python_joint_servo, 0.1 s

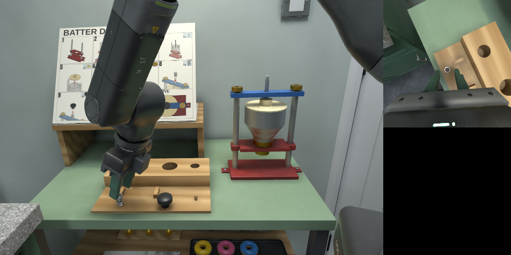R joints 7 55 91 12 13 -18, 601 -120 60, 36 0 -93, 1 -100 0, 36. Torso joints 516. Camera 246 261 392, 38 -85 -36, -92 -40 -4
arm.servo_j([0.121, 0.959, 1.593, 0.205, 0.228, -0.322])
arm.gripper.move(0.036)
torso.move(0.516)

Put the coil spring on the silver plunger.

arm.servo_j([0.120, 1.009, 1.560, 0.220, 0.212, -0.337])
